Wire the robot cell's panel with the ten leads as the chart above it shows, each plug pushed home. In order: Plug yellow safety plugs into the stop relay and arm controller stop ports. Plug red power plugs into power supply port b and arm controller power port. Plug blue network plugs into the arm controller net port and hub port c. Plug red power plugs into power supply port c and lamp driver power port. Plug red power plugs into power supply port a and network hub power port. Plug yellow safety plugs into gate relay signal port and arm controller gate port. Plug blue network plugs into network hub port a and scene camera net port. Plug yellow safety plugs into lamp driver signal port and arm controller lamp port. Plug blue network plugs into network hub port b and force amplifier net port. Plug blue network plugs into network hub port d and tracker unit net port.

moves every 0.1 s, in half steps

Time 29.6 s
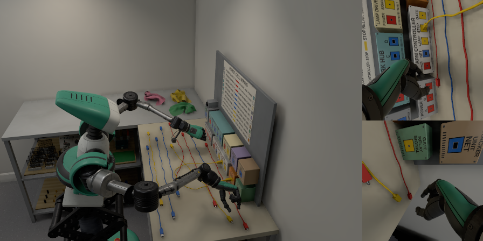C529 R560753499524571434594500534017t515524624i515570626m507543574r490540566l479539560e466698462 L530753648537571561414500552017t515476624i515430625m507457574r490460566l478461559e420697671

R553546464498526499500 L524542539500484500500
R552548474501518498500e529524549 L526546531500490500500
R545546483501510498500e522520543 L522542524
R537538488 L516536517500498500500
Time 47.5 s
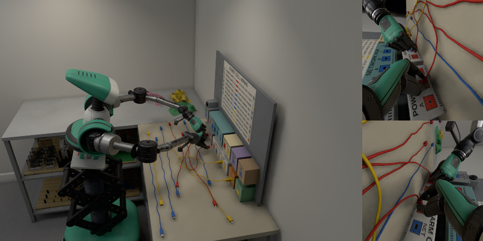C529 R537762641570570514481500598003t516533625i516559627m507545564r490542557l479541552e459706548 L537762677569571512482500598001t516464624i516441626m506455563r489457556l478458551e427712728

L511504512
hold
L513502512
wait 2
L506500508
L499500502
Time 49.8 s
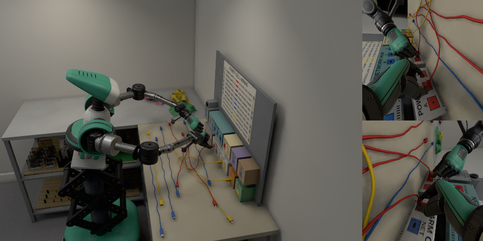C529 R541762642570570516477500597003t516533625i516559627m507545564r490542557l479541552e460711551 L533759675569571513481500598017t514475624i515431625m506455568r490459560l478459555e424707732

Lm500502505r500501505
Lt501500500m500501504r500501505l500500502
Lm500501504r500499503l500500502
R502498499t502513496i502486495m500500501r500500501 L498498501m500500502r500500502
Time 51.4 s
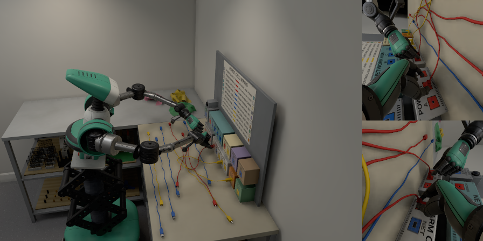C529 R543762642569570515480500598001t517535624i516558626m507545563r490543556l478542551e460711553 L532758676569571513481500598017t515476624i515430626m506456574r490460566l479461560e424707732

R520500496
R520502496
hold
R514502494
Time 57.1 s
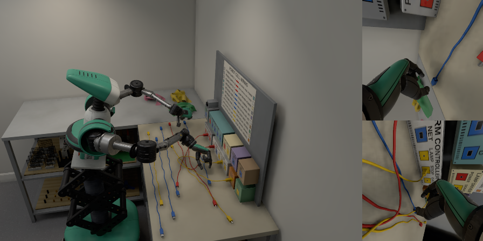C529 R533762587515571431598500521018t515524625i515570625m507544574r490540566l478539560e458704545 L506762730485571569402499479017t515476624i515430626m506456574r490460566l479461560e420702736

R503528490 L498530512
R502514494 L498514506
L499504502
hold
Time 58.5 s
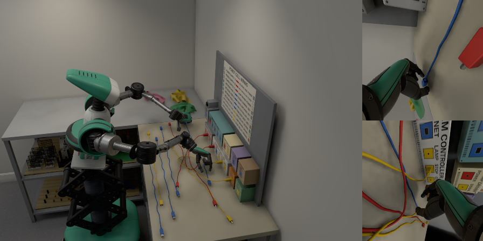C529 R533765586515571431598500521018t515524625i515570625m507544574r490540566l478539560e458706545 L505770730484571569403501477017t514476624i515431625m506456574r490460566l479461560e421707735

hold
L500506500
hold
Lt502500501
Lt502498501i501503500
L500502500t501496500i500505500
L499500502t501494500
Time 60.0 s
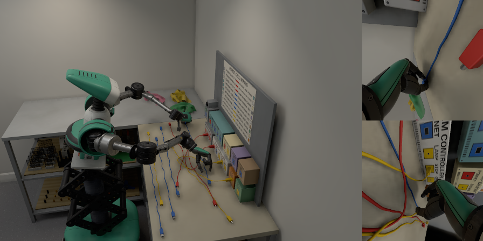C529 R533765586515571431598500521018t515524625i515570625m507544574r490540566l478539560e458706545 L505769730484571569403501477003t515467625i515440627m506456574r490460566l479461560e421707735

Lt502483494i503516493l501500497
L498500501t502483494m500500497r500500497
L497498503t502483494i503517494m500500497r500500497l501499497
L497492510m500500497r500500497
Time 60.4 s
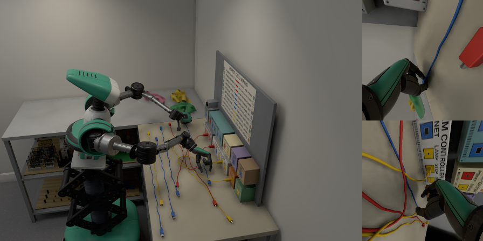C529 R533765586515571431598500521018t515524625i515570625m507544574r490540566l478539560e458706545 L505770731484571569403500477002t515465624i516441626m507456571r490460562l479461556e420707735

L496486520t501489497i502513496m500500497r500500497l500500498e491486508
L494482534t501493498i501509497m500500497r500500497l500500498
L490482545m500500497l500500498
L489486557m500500497r500499498l500499498
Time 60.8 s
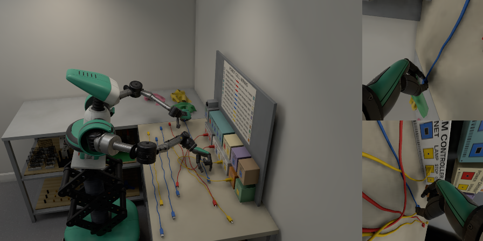C529 R533765586515571431598500521018t515524625i515570625m507544574r490540566l478539560e457706545 L504767737484571569403500477003t515466625i516441626m507456567r490460559l479460554e417705738

L487490563t501491498i501508498m500500497
L486494559
L490494547r500498499l500499499
L493496529
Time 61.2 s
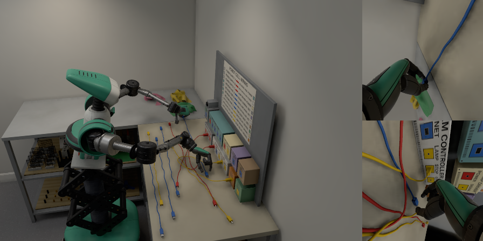C529 R533765587515571431598500521018t515524625i515570625m507544574r490540566l478539560e457706545 L502765749484571569403500477003t515466625i515440626m507456564r490459558l478459552e411704743

L498498514
L499498504
hold
hold
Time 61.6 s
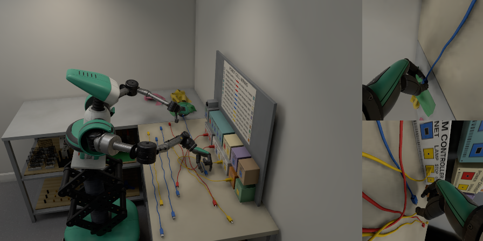C529 R534765586515571431598500521018t515524625i515570625m507544574r490540566l478539560e457706545 L501765750484571569403500477003t515466625i515440626m507456564r490458557l478459552e410704744

R499502502500502500500
R499504504 L500500500
R500512506500504500500
R501518509500506500500
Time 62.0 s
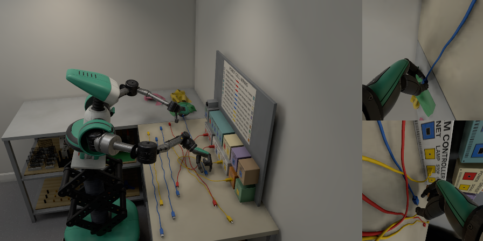C529 R534767587513571430598500519018t515524625i515570625m507544574r490540566l478539560e458707547 L501765750484571569403500477003t515466625i515440626m507456564r490458557l478459552e410705744

R501522509
R501520504
R499514502501502498500
R500506500
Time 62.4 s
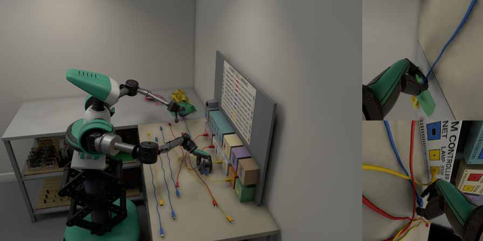C529 R534770588512571430599499517018t514524625i515570625m507544574r490540566l478539560e459709549 L501765750484571569403500477003t515466625i515440626m507456564r490458557l478459552e410705744

R500504500502500501500i500499500
R501504498t502500500
hold
hold
R500502500500498500500t502506500i501495500
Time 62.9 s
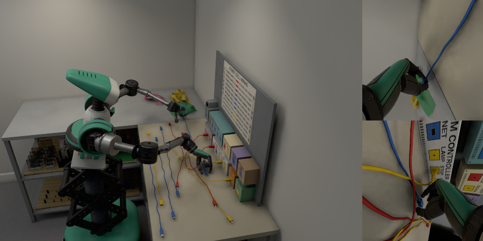C529 R534770588513571431598500517017t514524625i515569625m507544574r490540566l478539560e459709549 L501765750484571569403500477003t515466625i515440626m507456564r490458557l478459552e410705744

R499500502500496500500
R499498502
Rt501505500i500495500
Rt501505500i500495500
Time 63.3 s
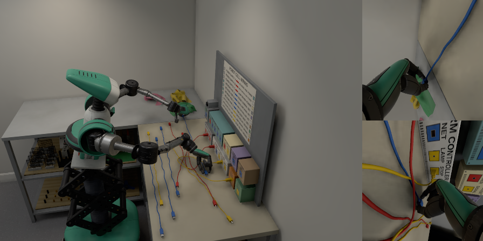C529 R534770589513571431598500519009t514530625i515564625m507544574r490540566l478539560e459709549 L501765750484571569403500477003t515466625i515440626m507456564r490458557l478459552e410705744

Ri500495500
Rt501505500i501495500
Rt501505500i501495500
Rt500501500i500498500
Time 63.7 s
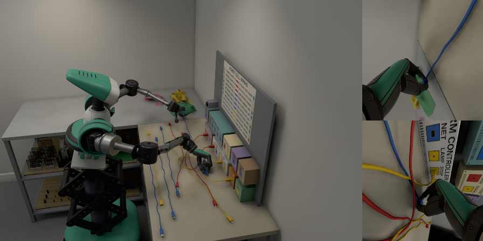C529 R534769589513571431598500519004t515533625i516561626m507544575r490540566l478539560e459709548 L501765750484571569403500477003t515466625i515440626m507456564r490458557l478459552e410705744

Rt501506498i501493498m500500499r500500499l501500499
Rt501511496i502489496m500500497r500500497l501500497
R499500504t501508497i501493497 L498494499500502500500
R496500511m500500497r500500497 L499488498500504500500
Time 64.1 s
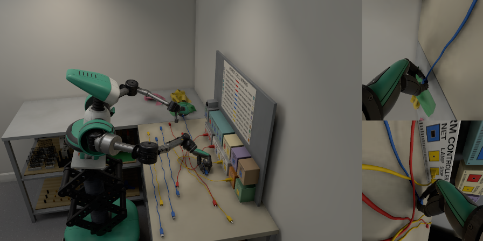C529 R534770589513571431598500519003t515534624i516560625m507544572r490540563l479539557e459709549 L501764750485571569402500478003t515466625i515440626m507456564r490458557l478459552e409704744

R492494533t501506498m500500497r500500497l500500498 L496470493500512500500e484484510
R490488553500498500500m500500497l500500498e513492533 L494452486500520500500e473476515
R486474560500490500500m500500497r500500497l500501498 L493438483500524500500
R483460555500482500500m500500497l501501498 L493436481500528500500
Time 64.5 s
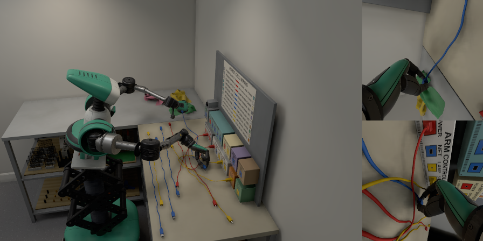C529 R532766600517571432597500523003t515534624i516559625m507544568r490540560l479540555e461708554 L501754747495571570400500492003t515466625i515440626m507456564r490458557l478459552e404701747

R482448538500472500500 L493444481500528500500
R485440523500466500500m500500497r500501498l500501498 L493454481500526500500
R486438512500464500500t501508498i501493498m500500497 L494460479500524500500
R486438512500462500500t501507498i501494498e479468454 L494460477500524500500
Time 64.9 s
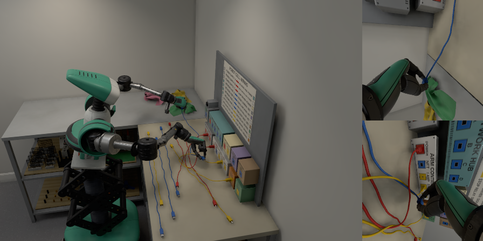C529 R529754605532571437589500546003t515534624i516560625m507544565r490541558l478541553e459703548 L500745743508571570401500511003t515466625i515440626m507456564r490458557l478459552e397699750

R484440512500462500500t501508498i501493498r500502499e476468455 L496456474500528500500
R483442514500462500500 L495452469500532500500
R482448518500462500500 L495452463500534500500
R483452520502462501500 L496452459500536500500t500491497i502510497
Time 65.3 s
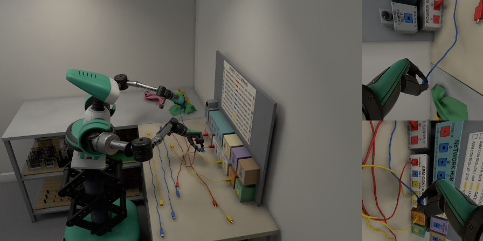C529 R526743609549571449573500569003t515534624i516560625m507544564r490542557l478541552e454697539 L500735736524570567406500534003t515466625i515440626m507456564r490458557l478459552e391697752

R483454522502462501500t500506498l500500499 L498452453500538500500t500492497
R482456524500462500500t500508498i501491498m500501499 L496456451499538502500t500490497i502511496
R481460528500462500500t501509497i502490497r499501499l500501499 L497458449500538500500t501489497i502512496r499499499
R480462532500462500500t501508498i501492498 L497460447498540499500t502487496i502513495m500499499
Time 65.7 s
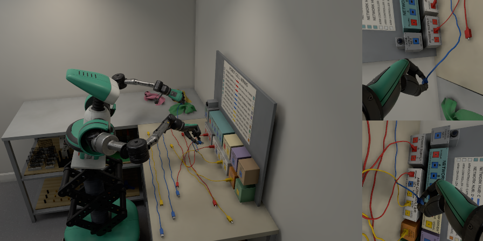C529 R522733616562571466548500588003t515534624i516559625m507545563r490543557l478542551e449695532 L500725724544570556421500562003t514466625i516441626m507455564r490457557l478459552e387696753

R479466535502462501500t501510497i502490496e488486486 L500464446498540499500t502485495i502514495e494488500
R480472538502462501500t501511497i501489496m500500499 L500466444500538500500t502483494i502516494l500499499e501484496
R481476540500462500500t501513496i502487495 L503470442500538500500i502517494m500500499
R481482540500462500500t501514495i502486495r500500499 L504474440499538502500
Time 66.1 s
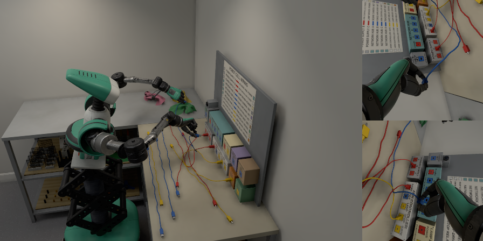C529 R519728624568571482526500597003t515534624i516559625m507545563r490543556l478542551e448693531 L501719713556570544439500579002t514465624i516441626m507455563r490457556l478458551e387693753

R483488543500462500500t502515495 L504478440499538502500
R482494545502462501500 L504480439500540500500
R483498547502462501500 L507482437500540500500
R485506548500464500500 L509486438500538500500
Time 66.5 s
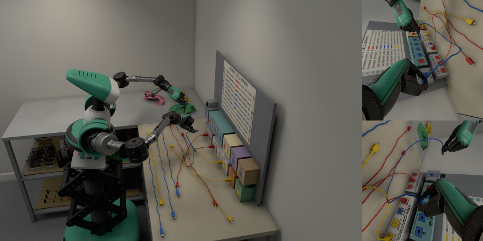C529 R515727634571571501499500600002t515535624i516559625m507545563r490543556l478542551e448693532 L502715699566571526463500593002t514465624i516441626m507455563r490457556l478458551e391692751

R492516548500468500500 L514492433500534500500
R497524549500472500500 L521496431498528499500e544488478
R503530545502482501500e520508529 L525500432498518499500
R505532539502490501500e518506529 L524502441500510500500t503486496i503515495
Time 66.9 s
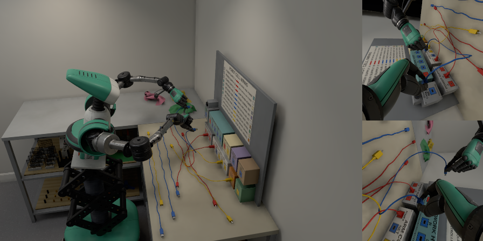C529 R515733644569571513482500598002t515535624i516559625m507545563r490543556l478542551e452695537 L507715685569571515479500598002t514465624i516441626m507455563r490457556l478458551e400690747

R505522525t502512496i502488496 L517504459t503491498i502510497r500500499
R502510513t501507498i501492498 L508500480t502492498i501508497
Rt501506498i501494498 L502500492m500500501r500500501l501501501
Rm500500501r500500501
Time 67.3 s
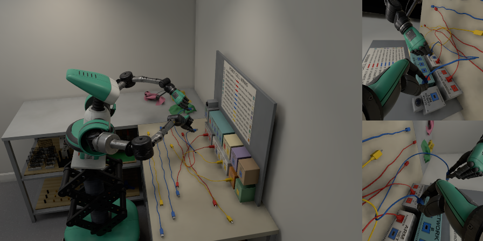C529 R515735647569571514481499598003t515534624i516559625m507545563r490543556l478542551e454696540 L509715680569571514480500598003t515466625i516441626m507455563r490457556l478458551e404689745

Rl501499501
hold
hold
B500496500
B500485500
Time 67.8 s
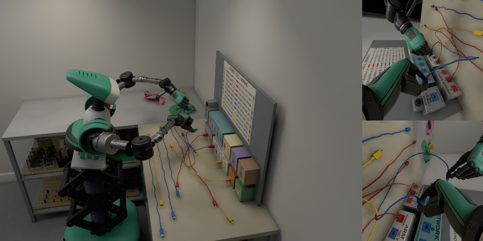C529 R515735646569571514481500598003t515534624i516560625m507545563r490543557l479541552e454696540 L509716680569571514480500598003t515466625i516441626m507455564r490457557l478459552e404689744

B500471500
B499458500
B499452500
B499454501
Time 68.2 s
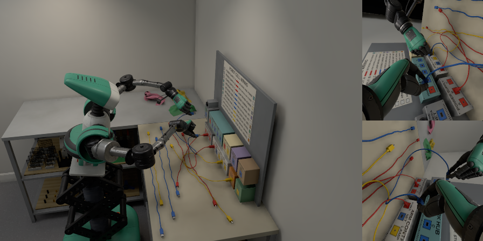C529 R519735628569571514481499598003t515534624i516560625m507545563r490543557l479541552e457696524 L512715661569571514480500598003t515466625i516441626m507455564r490457557l478459552e407689729

B500462501
B500476500
hold
R497500510498500499500
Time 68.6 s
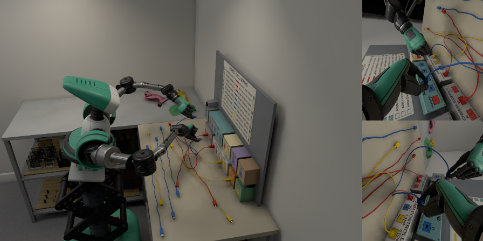C529 R520735620569571514481499598003t515534624i516560625m507545563r490543557l479541552e459696514 L514716654569571514480499598003t515466625i516441626m507455564r490457557l478459552e409689719

hold
hold
Rt502507498m500499501
hold
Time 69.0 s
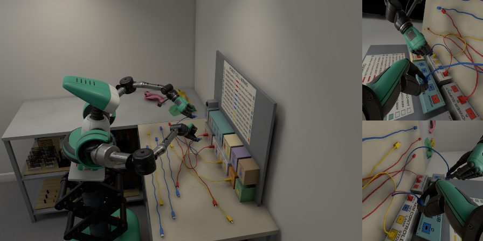C529 R520735620569571514481499598003t515534624i516560625m507545564r490543557l479541552e459696514 L514715654569571514480500598003t515466625i516441626m507455564r490457557l478459552e409689719

R500498500
hold
hold
hold
